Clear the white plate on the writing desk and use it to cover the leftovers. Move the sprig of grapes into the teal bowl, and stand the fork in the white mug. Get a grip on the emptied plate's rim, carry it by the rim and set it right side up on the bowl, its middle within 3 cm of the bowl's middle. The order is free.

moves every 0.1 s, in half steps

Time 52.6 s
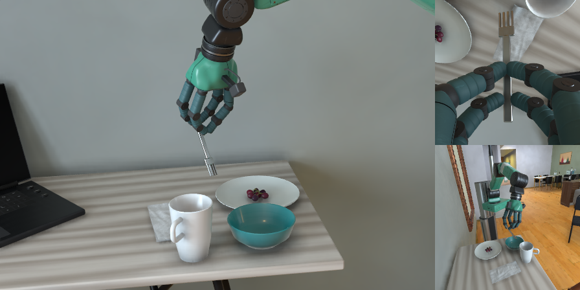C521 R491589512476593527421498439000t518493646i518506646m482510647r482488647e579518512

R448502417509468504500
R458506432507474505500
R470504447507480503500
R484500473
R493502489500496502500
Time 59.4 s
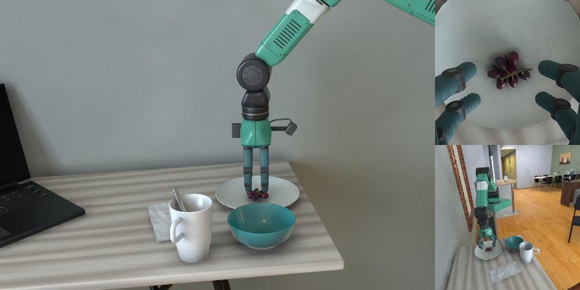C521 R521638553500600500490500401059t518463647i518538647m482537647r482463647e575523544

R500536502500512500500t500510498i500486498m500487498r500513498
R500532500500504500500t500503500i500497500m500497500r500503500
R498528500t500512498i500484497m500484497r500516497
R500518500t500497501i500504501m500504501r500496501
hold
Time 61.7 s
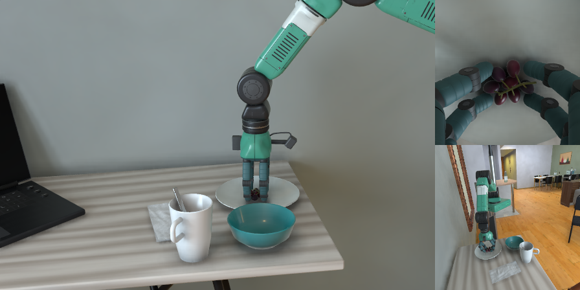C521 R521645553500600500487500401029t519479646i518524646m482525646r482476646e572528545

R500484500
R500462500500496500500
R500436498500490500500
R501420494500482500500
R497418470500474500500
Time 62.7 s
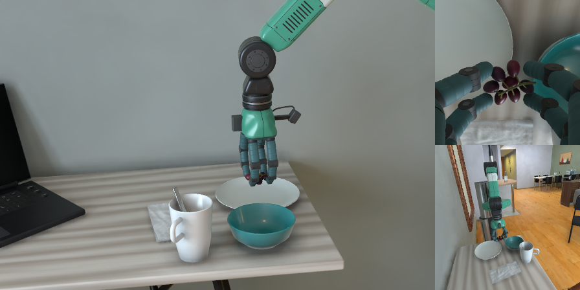C521 R520625528500600500522500402029t519479646i518524646m482525646r482476646e579514530

R496504384500472500500
R497504388500474500500
R498504408500478498500
R500502434498484498500
R499500467498492500500
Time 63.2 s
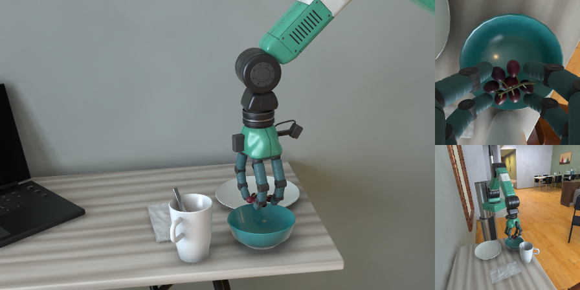C521 R519625505500600500540500408029t519479646i518524646m482525646r482476646e578517516

R499500488
R500500498
hold
hold
R500522502
R500544502
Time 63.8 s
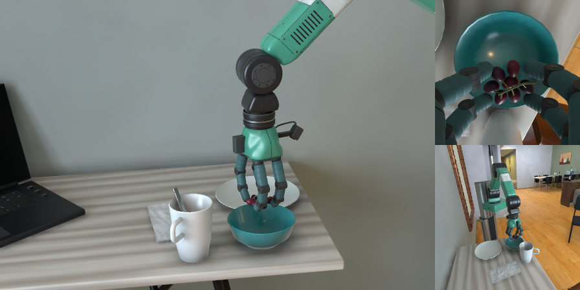C521 R519626504500600500540500408029t519479646i518524646m482525646r482476646e578518515

R500560502
R500560500
R500554500
R500542500
R500532500
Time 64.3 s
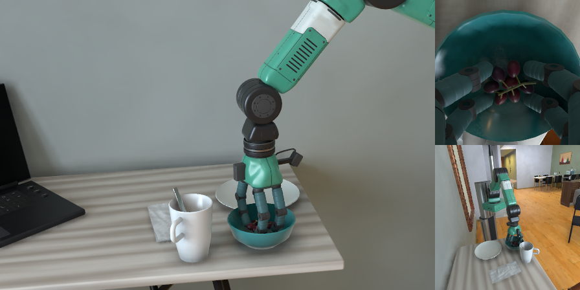C521 R519640504500600500540500408029t519479646i518524646m482525646r482476646e574526514

R500526500
R500516500
hold
hold
hold
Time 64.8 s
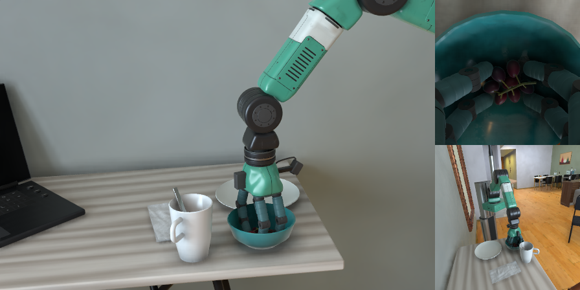C521 R519644504500600500540500408029t519479646i518524646m482525646r482476646e572528514

hold
Rt500503499i500496499m500496499r500504499
Rt500501500i500499500m500499500r500501500
Rt500498500i500502500m500502500r500498500
Rt500497500i500503500m500503500r500497500
hold
Ri500501500r500499500
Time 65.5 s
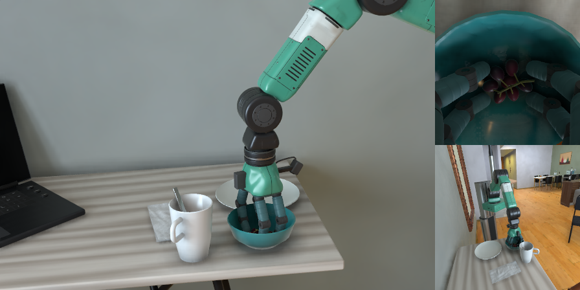C521 R519644504500600500540500408035t519476647i518527646m482527646r482473646e572528514

Ri500499500r500501500
hold
hold
hold
R500480500
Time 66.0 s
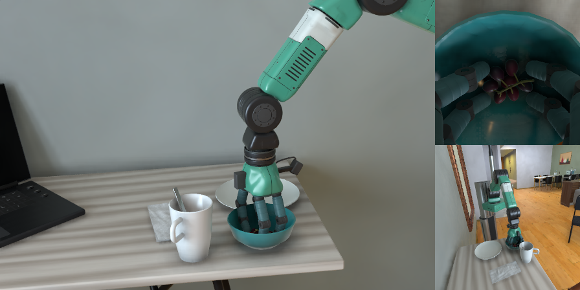C521 R519643504500600500540500408035t519475647i518526646m482528646r482474646e572528514

R500460500
R500446500t500498500m500498500
R502446500i500501500m500499500r500499500
R501446504
R506450509502498502500t500499500
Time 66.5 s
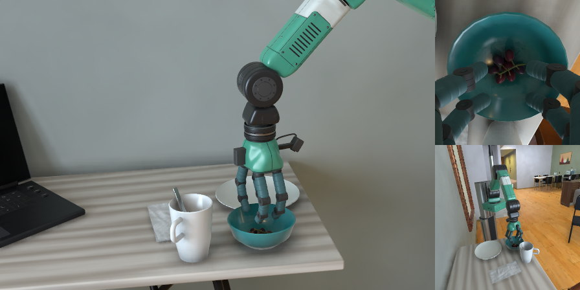C521 R519630505500600500540500408037t519473647i518526646m482527646r482473646e577520515

R516462525508492506500
R525478539513488511500
R532490550516486515500
R533498554518486514500
R533500554518486514500
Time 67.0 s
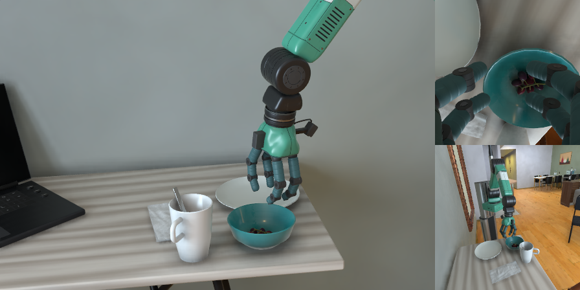C521 R526626516489599511549516414038t519473647i518527646m482527646r482473646e584510517

R532502552520486514500
R535500554520484514500
R534502552519486512500
R532502550519486510500
R529504547519486510500
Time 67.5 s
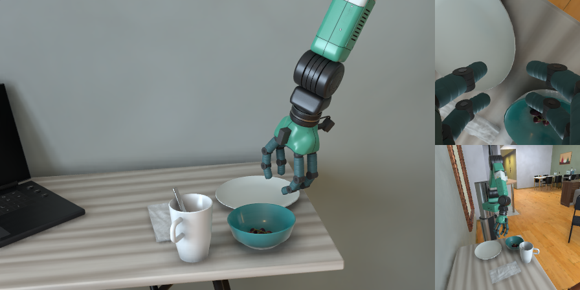C521 R534626529476594525556534425038t519473647i518527646m482527646r482473646e589504520

R526510541519488510500
R520522532519488510500
R514530524519488512500
R509538512519488510500
R503536505516490509500
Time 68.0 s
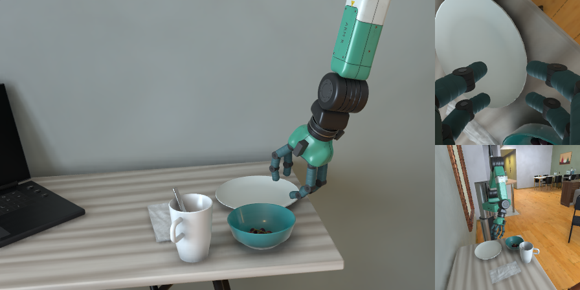C521 R538633536465587536560550438038t519473647i518527646m482527646r482473646e586507519

R500526500
R500510498503498503500
R500500500
hold
hold
R497508503
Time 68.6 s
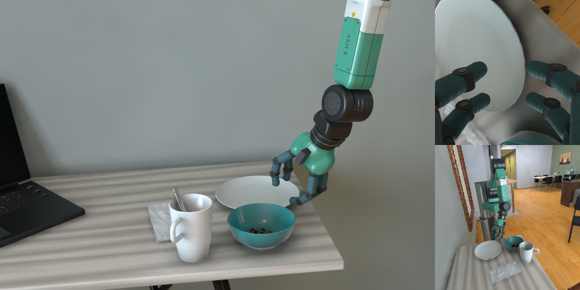C521 R538635536462585537560553440038t519473647i518527646m482527646r482473646e584510517

R493520506
R492530508
R491530506
R493524506
R494518508
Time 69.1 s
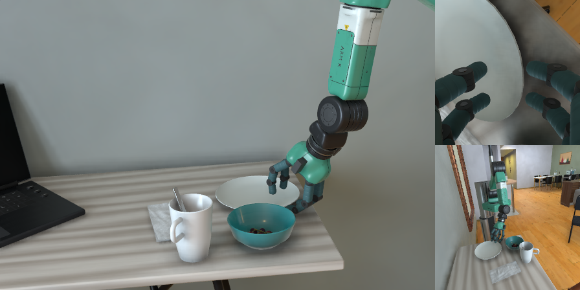C521 R536641538462585537560553440038t519473647i518527646m482527646r482473646e580515517

R495510507
R497504503
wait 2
R500500500
Rt500505500i500496500m500496500r500505500
R500502500
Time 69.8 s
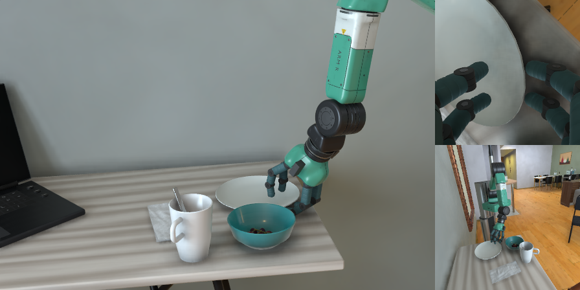C521 R536643539462585537560553440033t519476647i518525646m482525646r482475647e579516518

R500506500t500505500i500496500m500496500r500505500
R500506500t500505500i500496500m500496500r500505500
R500506500t500505500i500496500m500496500r500505500
R500506500t500505500i500496500m500496500r500505500
R500506500t500505500i500496500m500496500r500505500
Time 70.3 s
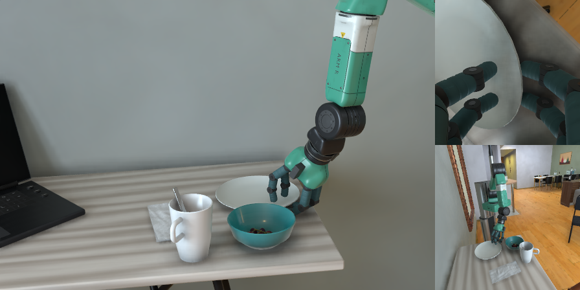C521 R536644539462585537560553440019t519483647i518519646m482519646r482482647e578518518

R500506500t500505500i500496500m500496500r500505500
R500506500t500505500i500496501m500496501r500505500
Rt500505500i500497501m500496501r500505500
Rt500505500i500496501m500496501r500505500
Rt500505500i500496500m500495500r500505500
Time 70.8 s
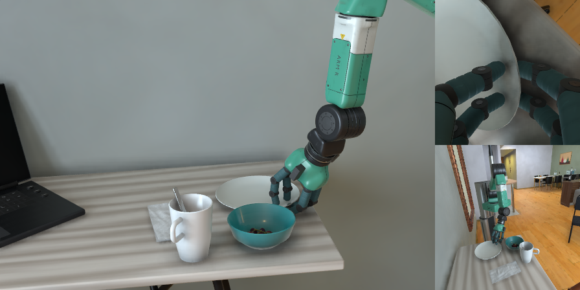C521 R536645538462585537560553440005t519491647i518512647m482513647r482490647e577518518

Rt500503500i500495500m500499500r500505500
Rt500499500i500494500r500505500
Rt500508496i500489495m500488495r500510495
Rt500520489i500474485m500471485r500525485
Rt500529481i500461472m500459472r500539471
Rt500530480i500459469m500458469r500541468
R502498500507500505500t500528482
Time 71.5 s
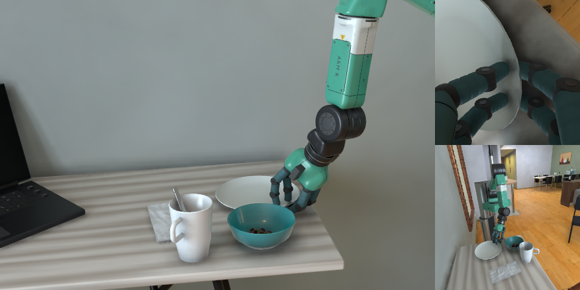C521 R535645539462584538559554440000t518495645i518509646m482510646r482493646e577518518

R504492499515500513500m500458469
R503486497523500521500
R503482495527500527500m500459470
R503480495527500529500
R503478495527500527500i500462472m500462473r500539470
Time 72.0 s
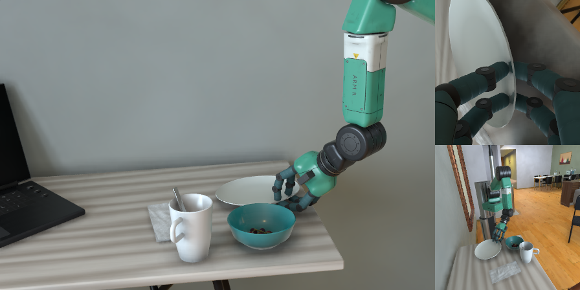C521 R536641538447567552547574453000t518494646i518507645m482508644r482494645e576524508

R503472497529500526500
R503464497529500528500t500529481i500463473m500463475
R503452497524500525500
R502438498519500520500t500530480i500465476m500465477r500540468
R500434500516500515500
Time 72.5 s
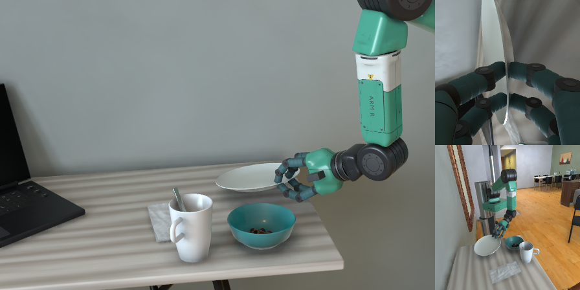C521 R536630538436542564530591470000t518493646i518506644m482507644r482493646e577528498

R500436500513500511500
R500456500508500508500
R502478500
hold
hold
